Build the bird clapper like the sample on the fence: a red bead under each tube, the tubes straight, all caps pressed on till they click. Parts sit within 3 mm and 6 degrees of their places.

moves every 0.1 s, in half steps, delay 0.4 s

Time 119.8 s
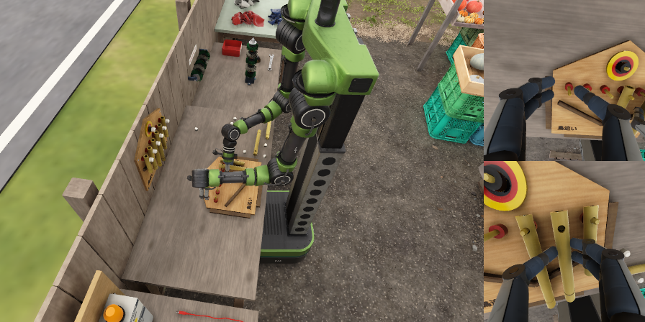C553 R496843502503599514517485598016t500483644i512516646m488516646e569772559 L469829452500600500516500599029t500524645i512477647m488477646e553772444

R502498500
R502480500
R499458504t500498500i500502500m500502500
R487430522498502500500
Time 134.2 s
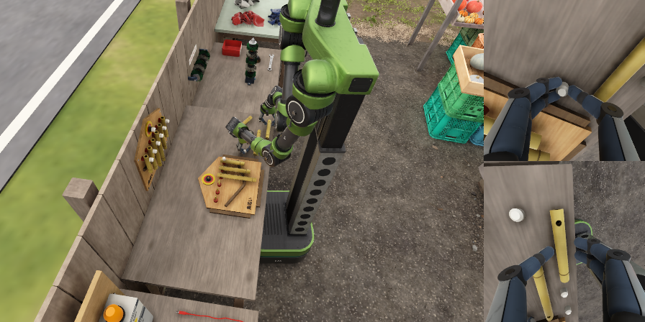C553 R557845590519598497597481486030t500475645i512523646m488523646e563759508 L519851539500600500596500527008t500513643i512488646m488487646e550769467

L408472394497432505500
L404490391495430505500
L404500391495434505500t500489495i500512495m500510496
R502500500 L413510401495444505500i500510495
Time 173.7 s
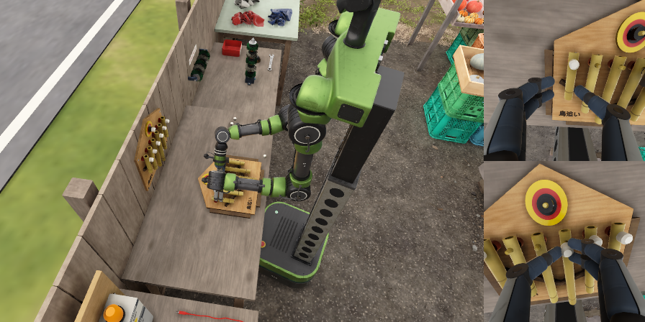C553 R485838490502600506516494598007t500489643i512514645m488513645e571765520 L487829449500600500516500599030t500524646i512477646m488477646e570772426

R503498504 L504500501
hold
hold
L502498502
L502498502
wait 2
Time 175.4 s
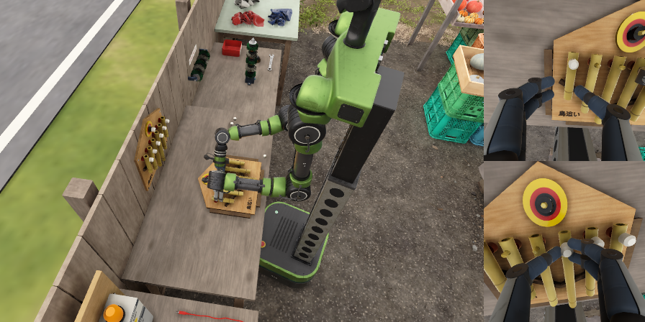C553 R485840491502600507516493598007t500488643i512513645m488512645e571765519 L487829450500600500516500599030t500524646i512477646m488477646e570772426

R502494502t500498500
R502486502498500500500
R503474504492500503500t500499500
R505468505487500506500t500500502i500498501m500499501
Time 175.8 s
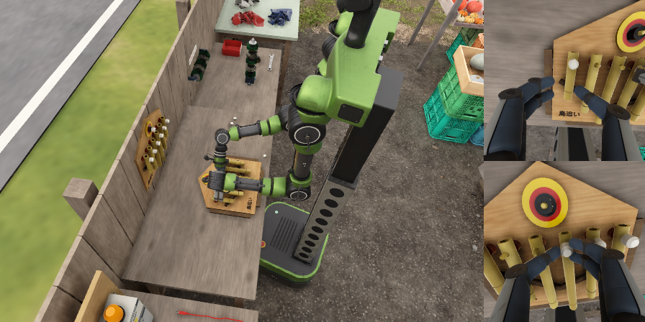C553 R485841490502600507516493598012t500486644i512516645m488514645e570765519 L487829450500600500516500599030t500524646i512477646m488477646e570772426

R503472506487500506500t500501502m500498501
R503482506i500497501m500498501
Rt500504500i500496500m500497500
Rt500505500i500495500m500496500
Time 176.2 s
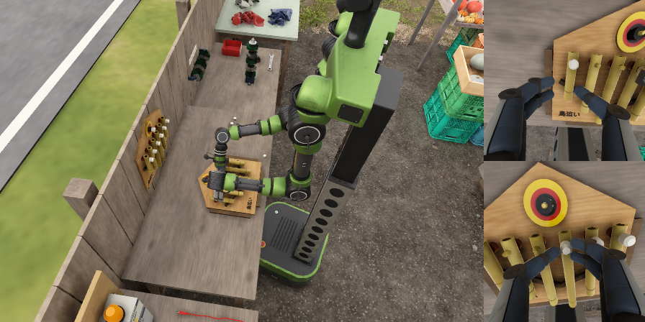C553 R485839491501600505516495599015t500484644i512517645m488516645e571765520 L487829450500600500516500599030t500524646i512477646m488477646e570772426

R502502500t500505500i500495500m500496500
R502504500t500505500i500495500m500496500
R502510500t500505500i500495500m500496500
R502512500t500505500i500495500m500496500
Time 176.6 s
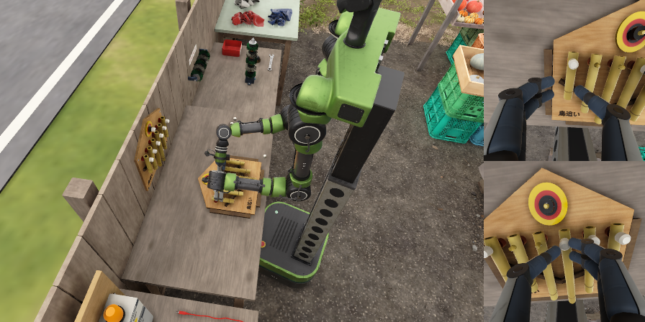C553 R485836491499600500516500599010t500487645i512514646m488514646e573766521 L487829450500600500516500599030t500524646i512477646m488477646e570772426

R504518499t500503500i500495500m500496500
R504522499i500500499m500499501
R504522501t500507497i500494497m500495498
R504520501t500506497i500495498m500496498
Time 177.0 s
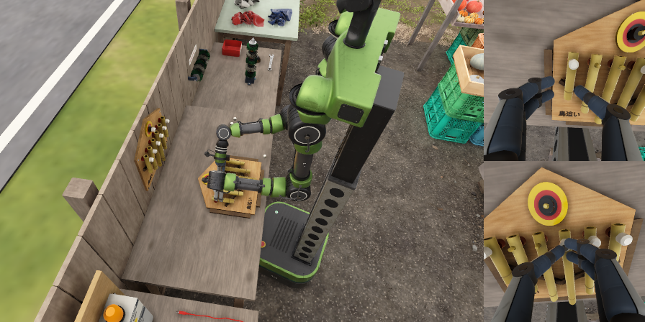C553 R485837491499600500516500599000t500493646i512508647m488509646e573766521 L487829450500600500516500599030t500524646i512477646m488477646e570772426

R504508501t500501498i500498499m500499499
R505494503t500498500i500500499m500501500
R506480515500504498500t500487500i500511500m500510500
R509468533500510498500t500483501i500515501m500516501
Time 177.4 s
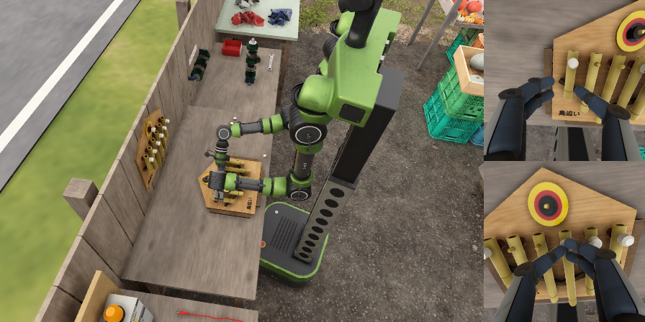C553 R485837491499600500516500599000t500494646i512508647m488509646e572765521 L487829450500600500516500599030t500524646i512477646m488477646e570772426

R512466573500522500500t500483500m500513500
R518472613500532500500t500492500m500507500
R523484644500544500500i500503500
R523492662500554500500
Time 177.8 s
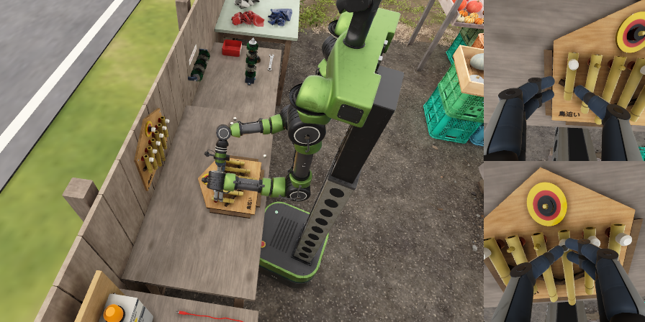C553 R485836492500600500517500599009t500487645i512513646m488513646e573766521 L486830450500600500516500599030t500524646i512477646m488477646e570772426

R524498668500562500500
R524498670502568500500
R524498668502572500500
R524498668502574500500
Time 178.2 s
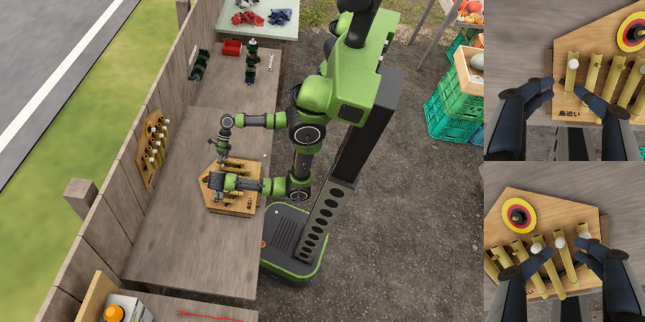C553 R488832510500600500535500594030t500475645i512523647m488523646e579768525 L487829450500600500516500599030t500524646i512477646m488477646e570772426

R526500670502574500500
R524500670502574500500
R524500670502574500500
R522500671502570500500
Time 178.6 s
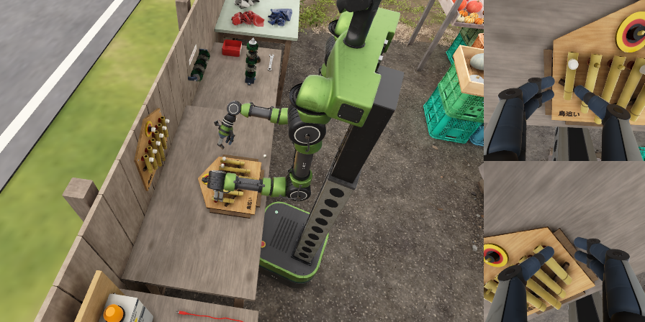C553 R491832537500600500567500574030t500475645i512523647m488523646e587770530 L487829450500600500516500599030t500524646i512477646m488477646e570772426

R522508669502566500500
R521518663502560500500
R520540639502550500500
R516556609502538500500
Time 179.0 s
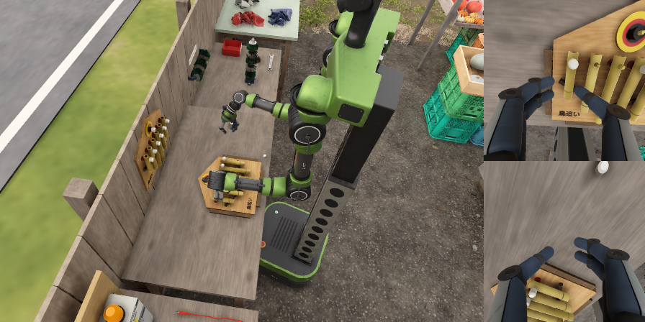C553 R495832564500600500591500541030t500475645i512523647m488523646e589770534 L487829450500600500516500599030t500524646i512477646m488477646e570772426

R512560569504526499500
R507554537
R504534516502508502500
R503518504
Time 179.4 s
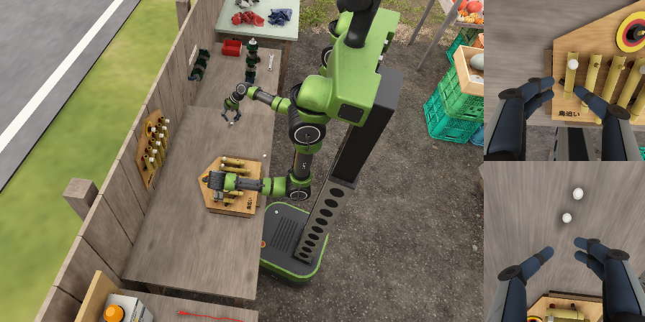C553 R498836589500600499599500510030t500475645i512523647m488523646e586769541 L487829450500600500516500599030t500524646i512477646m488477646e570772426

hold
hold
hold
hold
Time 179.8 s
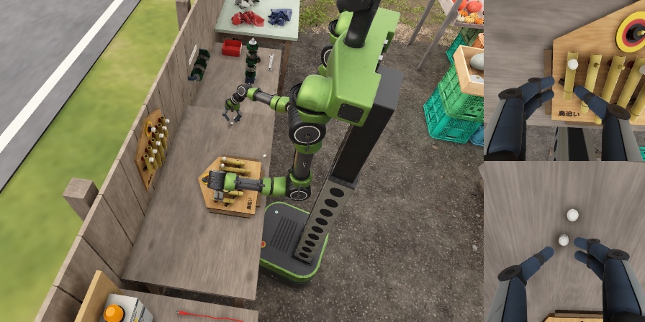C553 R499844596500600500600500501030t500475645i512523647m488523646e583767545 L487829450500600500516500599030t500524646i512477646m488477646e570772426

hold
R500498498
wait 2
R498514498
R496528499
R496540499
R496540501t500504500i500495499m500497500
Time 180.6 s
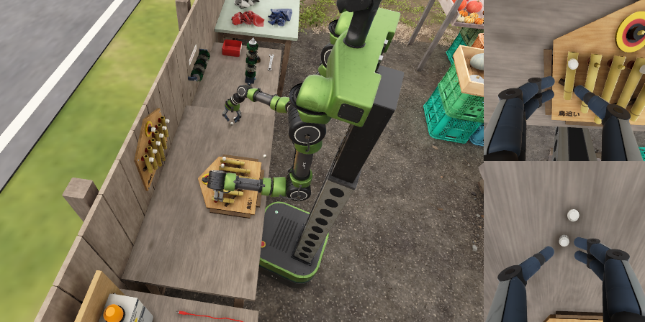C553 R499845596500600500600500501030t500475645i512523647m488523646e583767545 L487829450500600500516500599030t500524646i512477646m488477646e570772426

R500532500t500511500i500494499m500490500
R500520500i500494500
Rt500505500i500495500m500496500
Rt500503500i500496500m500496500
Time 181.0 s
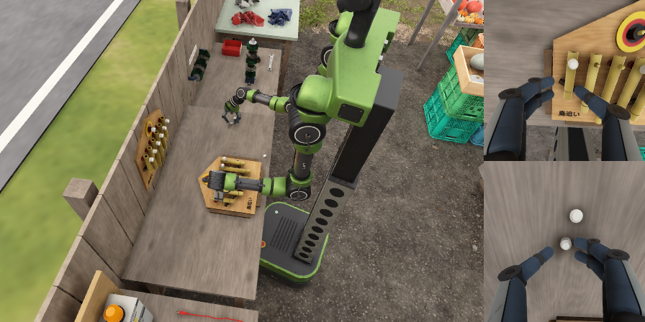C553 R498849596500600500600500501030t500476645i512523647m488523646e582767546 L487829450500600500516500599030t500524646i512477646m488477646e570772426

Rt500501500i500498500m500501500
Rt500506498i500496499m500496499
Rt500509496i500494498m500494498
Rt500506497i500496498m500496498
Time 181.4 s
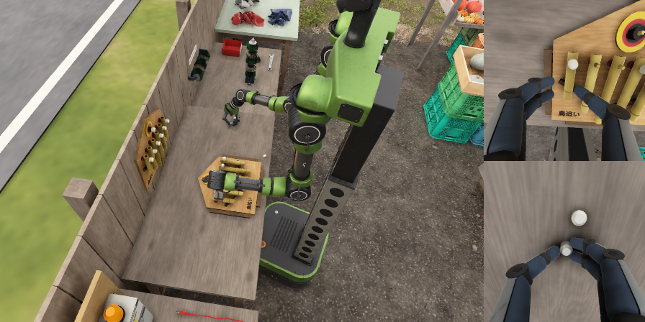C553 R498853596500600500600500501013t500485645i512516647m488515646e580766547 L487829450500600500516500599030t500524646i512477646m488477646e570772426

Rt500505498i500494498m500496499
R502496500t500506498i500493497m500495498
R502480498t500507497
R501458496
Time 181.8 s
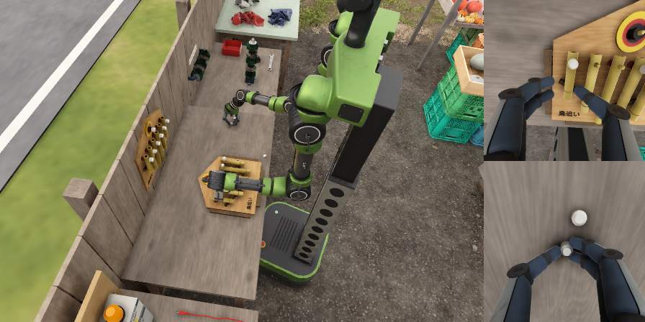C553 R498853596500600500600500501009t500488644i512516647m488513646e580766547 L487829450500600500516500599030t500524646i512477646m488477646e570772426

R498422488500498500500i500493497m500494498
R494394471500496498500i500492497
R484394434500492498500t500507497
R473414397500488498500t500509497i500491497m500493498
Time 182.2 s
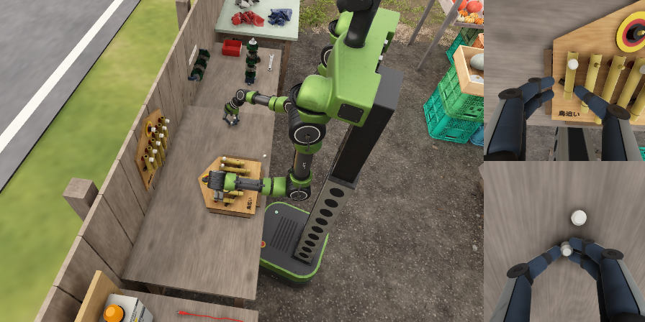C553 R498851596500600500600500501009t500488644i512515646m488512646e580766547 L487829450500600500516500599030t500524646i512477646m488477646e570772426

R467450365500484498500t500511496i500489497m500492497
R460474348500482498500t500512495i500488496m500490496
R459490340499478496500m500491496
R457496339499478496500t500506498i500492497m500495498
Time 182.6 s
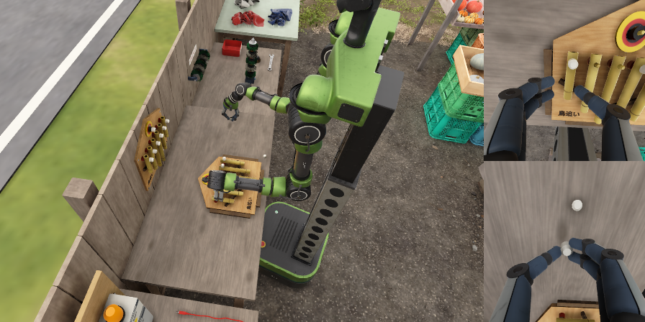C553 R496836590500600500600500503009t500488644i512515646m488512646e584768543 L487829450500600500516500599030t500524646i512477646m488477646e570772426

R457500340500476498500
R457500340500476498500t500508497m500494498
R459500340500474498500t500509496i500491496
R459498340500474498500t500508497i500492497m500495498
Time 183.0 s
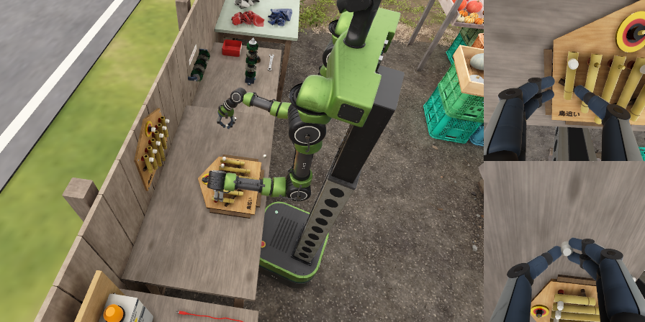C553 R490832567502600501599498514008t500488644i512515646m488512646e586769536 L487829450500600500516500599030t500524646i512477646m488477646e570772426

R459498338500474498500t500505498i500494498m500496499
R457498340500476498500t500506498i500493498
R457498340500476498500t500507497i500492497m500495498
R457498340500478498500t500508497i500491497m500494498
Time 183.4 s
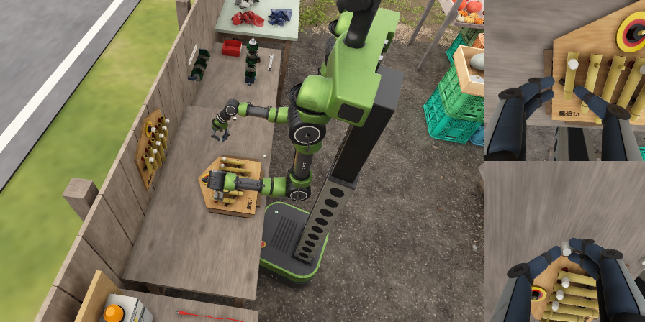C553 R482832541503600502596496527008t500488644i512515646m488512646e583769531 L487829450500600500516500599030t500524646i512477646m488477646e570772426

R459500340500480498500t500507497i500492497m500495498
R460506346500482498500t500508497i500491497m500494498
R468526373500486500500
R476546404498488500500
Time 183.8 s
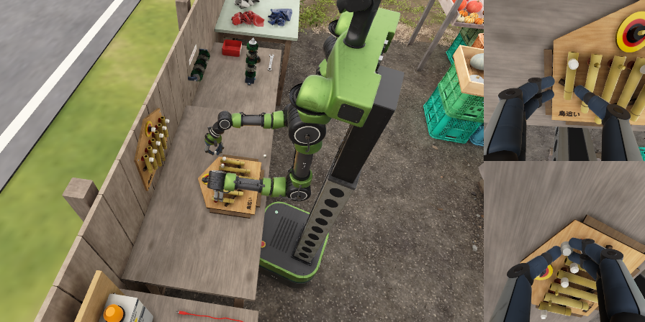C553 R475832515505600503591495540009t500488644i512515646m488512646e576767526 L487829450500600500516500599030t500524646i512477646m488477646e570772426

R488554445
R496548474
R501532494
Rt500505499i500494498m500497499
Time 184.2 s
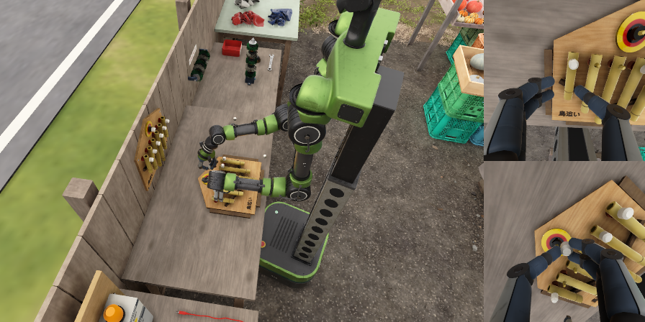C553 R469834492505600504587493549008t500488644i512515646m488512646e565762517 L487829450500600500516500599030t500524646i512477646m488477646e570772426

hold
hold
R502498500t500505498
Ri500495498
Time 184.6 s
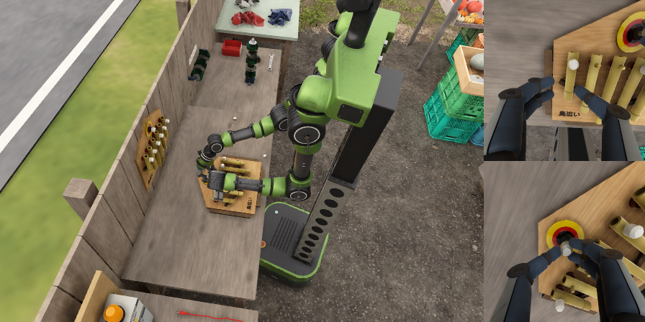C553 R467842487505600503586494551008t500488644i512515646m488512646e560759514 L487829450500600500516500599030t500524646i512477646m488477646e570772426

Rt500504498m500498499
R504500501500500502500
R505502503
R505506503
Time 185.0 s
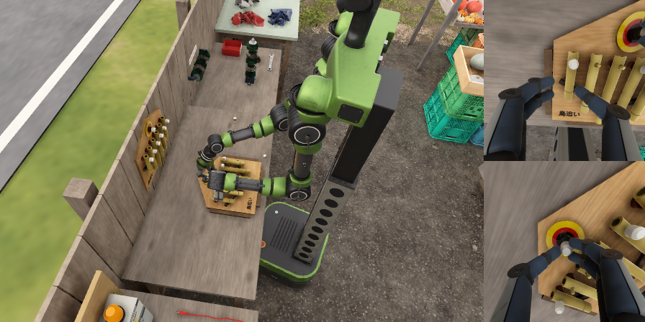C553 R467842487505600503586494551009t500487645i512515646m488512646e560759514 L487829450500600500516500599030t500524646i512477646m488477646e570772426

R504510501t500505498i500494498m500496499
R504512501t500506498
R504510499t500503499i500497499m500498499
R502508500t500499500i500500501m500501500
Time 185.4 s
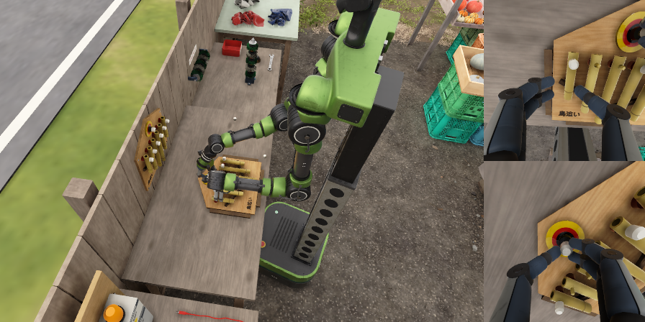C553 R468843487505600503586494551009t500487645i512515646m488512646e560759514 L487829450500600500516500599030t500524646i512477646m488477646e570772426

Rt500498500i500502500m500502500
Rt500497500i500503500m500503500
R502494502t500496500i500504499m500504500
R502488502t500496500i500504500m500504500
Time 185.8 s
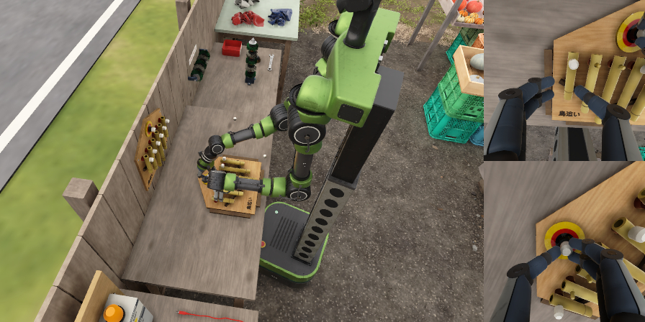C553 R468845487505600503586494551010t500487645i512515646m488512646e560759514 L487829450500600500516500599030t500524646i512477646m488477646e570772426

R505480503496500503500t500496500i500502500m500504500
R505472503495500509500m500503500
R507472505493500509500t500504500i500496500m500496500
Rt500504500m500496500
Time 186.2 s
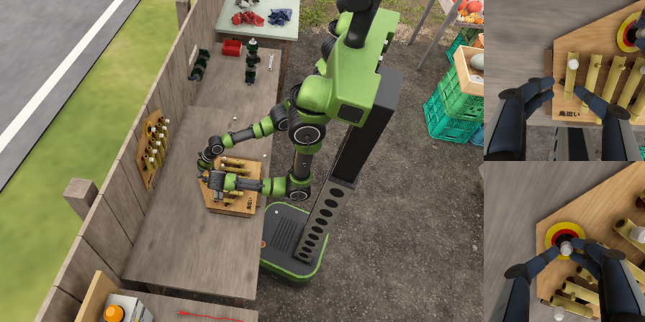C553 R468845487505600503586494551017t500483645i512519646m488515646e559758514 L487829450500600500516500599030t500524646i512477646m488477646e570772426

R505488503i500496500
Rt500504500i500496500m500496500
R502500500500500502500i500496500
R502504500t500504500i500496500m500496500
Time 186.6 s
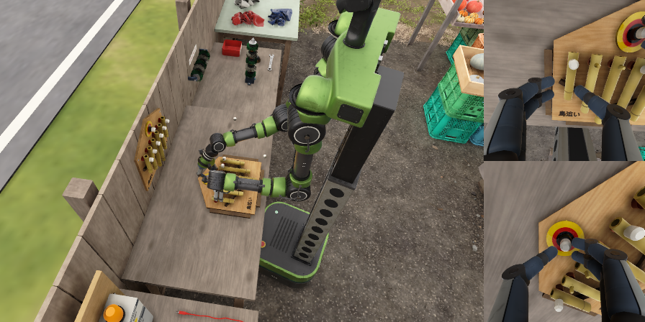C553 R468841487501600501586499551018t500482645i512519646m488517646e563761515 L487829450500600500516500599030t500524646i512477646m488477646e570772426

R502506500t500504500i500496500m500496500
R502510502t500504500i500496500m500496500
R502514502t500504500i500496500m500496500
R502520502t500504500i500496500m500496500
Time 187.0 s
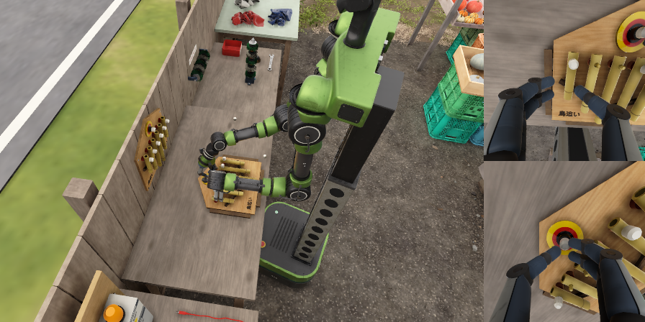C553 R468840487500600500586500551009t500487645i512514646m488512646e564761516 L487829450500600500516500599030t500524646i512477646m488477646e570772426

R502518502t500499500i500501500m500501500
Rt500504498i500495498m500495498
R504506501t500502499i500497499m500497499
R504490501t500500501i500499500m500499500
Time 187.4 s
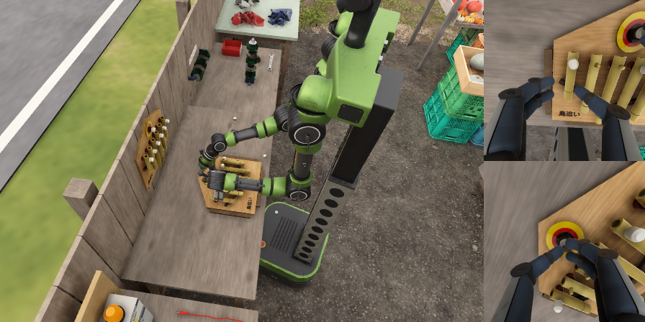C553 R468842487500600500586500551001t500491645i512510647m488509647e564761516 L487829450500600500516500599030t500524646i512477646m488477646e570772426

R504474501t500498501i500501500m500501500 L507500509
R504456501t500497501i500503500m500503500 L520500523
R509440523t500498500i500502500m500502500 L541500549
R522434557t500490500i500509500m500509500 L564500580
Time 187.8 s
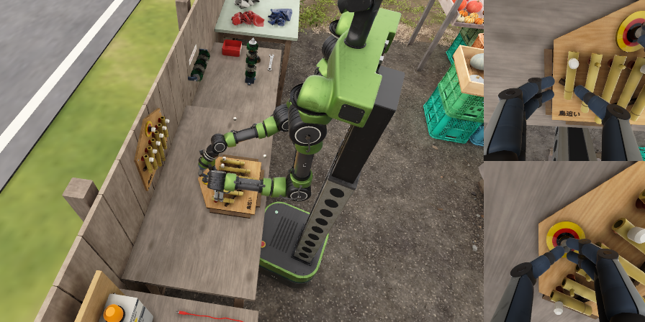C553 R468843487499600500586500551002t500492644i512511647m488510647e563761516 L487829450500600500516500599030t500524646i512477646m488477646e570772426

R535444600500502500500t500487500i500510500m500511500 L581500604
R543464633 L594502622
R548484651 L599504629
R549494661500502500500 L602504631
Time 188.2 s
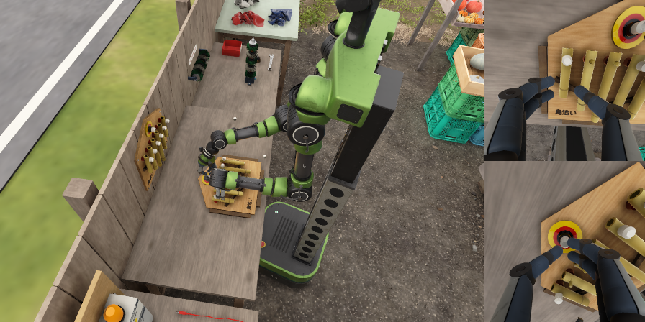C553 R468836489500600500586500551007t500489645i512513647m488512647e566762516 L490830454500600500516500599030t500524646i512477646m488477646e572772425

R551498660500504500500 L604504633
R551498660 L602504633
R551500660502504500500 L604504633
R552500662502504500500 L604504633
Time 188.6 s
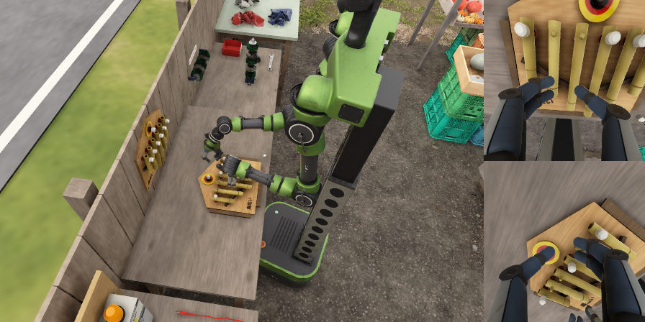C553 R474831506499600500587500550028t500477646i512522647m488522647e575767523 L502830470500600499516501599030t500524646i512477646m488477646e578770418

R552500662 L604502635
R553500662500504498500 L604504635
R551498660500504500500 L602508635
R551498660500504500500 L602520631
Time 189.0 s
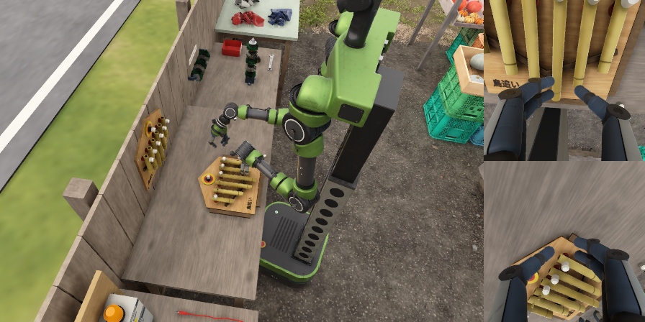C553 R482831535499600500588501548029t500476646i512523647m488523647e583769529 L520831494500600499516501599030t500524646i512477646m488477646e574770411

R551498660502504500500 L591536616
R551500660502504500500 L574552594
R551504658502504500500 L552560565
R548516655 L530558538
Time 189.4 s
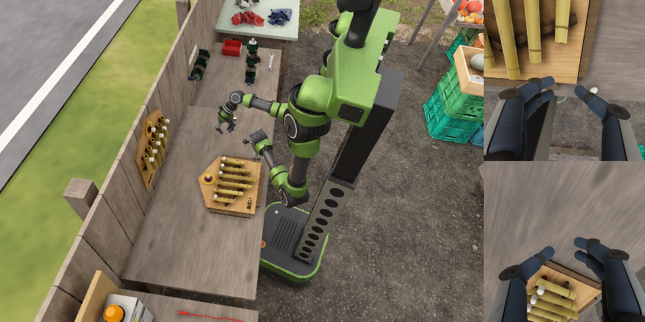C553 R490831562499600499589501546029t500476646i512523647m488523647e586770535 L536832515500600499516501599030t500524646i512477646m488477646e564772416

R544534637 L514544516
R536556610502502500500
R525564573
R516562540502502500500
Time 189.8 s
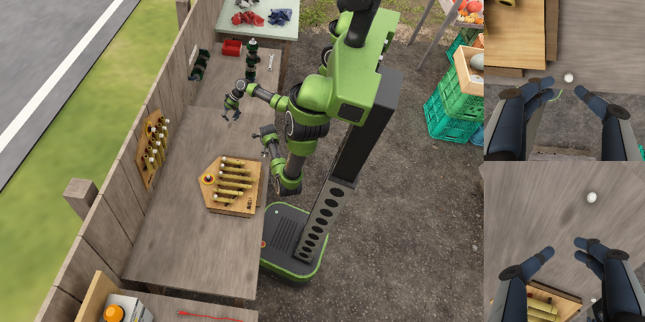C553 R498831588499600500590501544029t500476646i512523647m488523647e584768543 L548841530500600499516501599030t500524646i512477646m488477646e560772428

R506544515
R505524503
hold
hold
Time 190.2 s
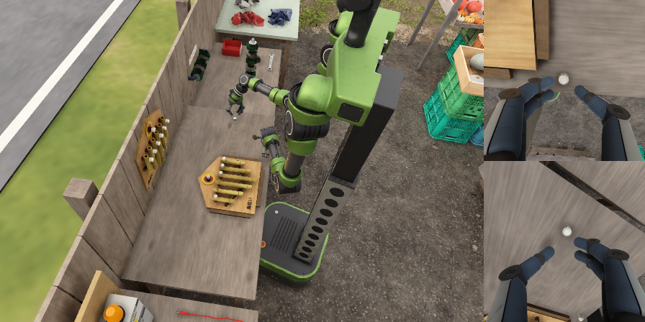C553 R504840605499600500590501544029t500476646i512523647m488523647e580765553 L549845532500600499516501599030t500524646i512477646m488477646e559772431

hold
hold
hold
hold
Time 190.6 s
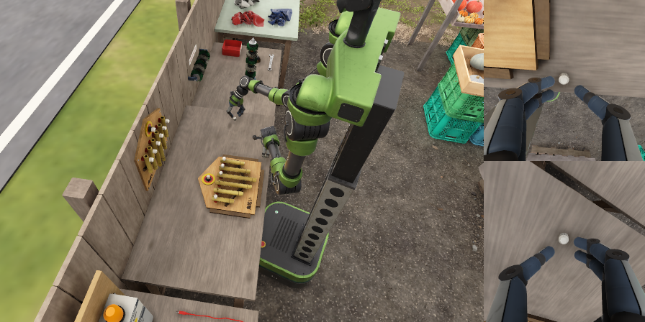C553 R504844607499600500590500543029t500476646i512523647m488523647e579763555 L549845532500600500516500599030t500524646i512477646m488477646e559772431

R499498496
L499500496
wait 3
L500514500
L498528502502502500500
L498540502
L498540502t500496500i500504500m500504500
L500530500t500489500i500511500m500511500
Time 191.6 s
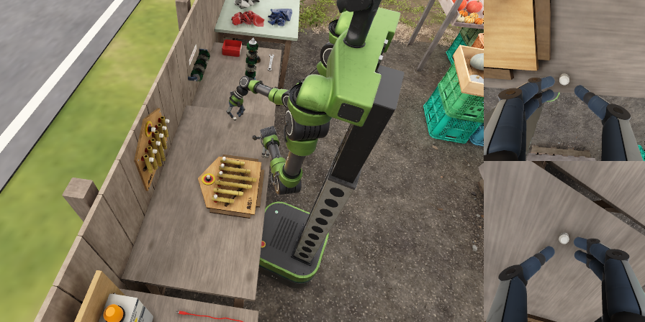C553 R504845607499600500590500543029t500476646i512523647m488523647e579763555 L549845532500600500516500599030t500524646i512477646m488477646e559772430

L500520498t500494498i500504499m500504499
Lt500498500i500502500m500502500
Lt500499500i500501500m500501500
Lt500490497i500508498m500508498
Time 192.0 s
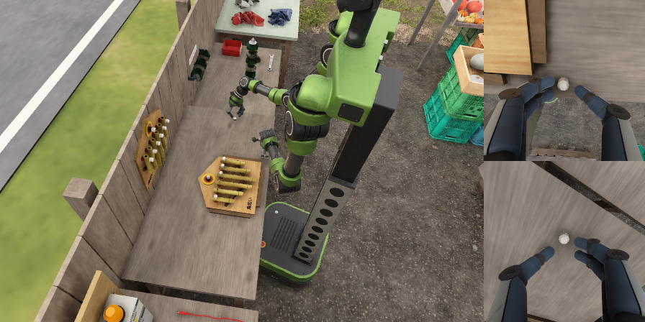C553 R504845607499600500590500543029t500476646i512523647m488523647e579763555 L548850532500600500517500599029t500523646i512477646m488477647e559772432

Lt500498500i500502500m500503500
Lt500498499i500502499m500502499
Lt500491496i500507497m500508497
Lt500483492i500513495m500513495
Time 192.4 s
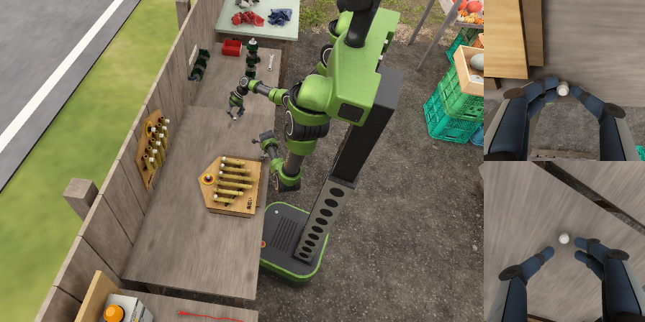C553 R504845607499600500590500543029t500476646i512523647m488523647e579763555 L548853532500600500517500599017t500517645i512483646m488483646e559772433

L502496498t500482492i500513495m500514495
L502480498i500514495m500515494
L499456496
L493420491t500485493
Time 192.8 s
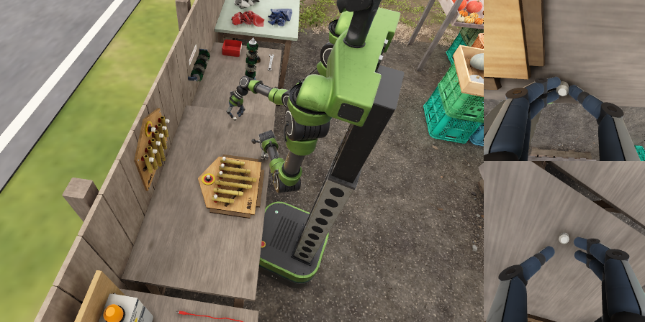C553 R504845607499600500590500543029t500476646i512523647m488523647e579763555 L548853532500600500517500599010t500514644i512486645m488486646e559772433

L479394479t500486494i500513495
L450396451498500500500
L422418420
L400450397496500501500t500487494i500512495m500513494
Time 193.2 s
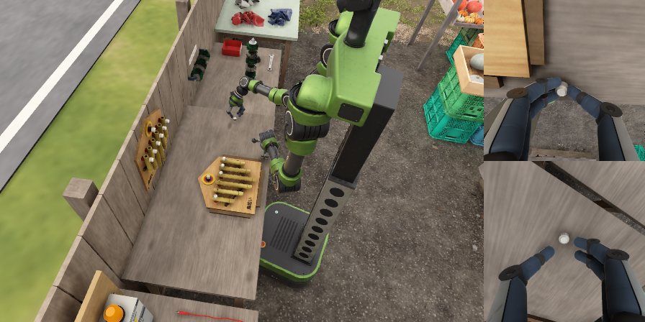C553 R504845607499600500590500543029t500476646i512523647m488523647e579763555 L548851532500600500517500599007t500511643i512487645m488486646e559772432

L389474387i500511496m500513495
L384490383496500503500
L382498382496500503500t500488495
L382500382494500503500
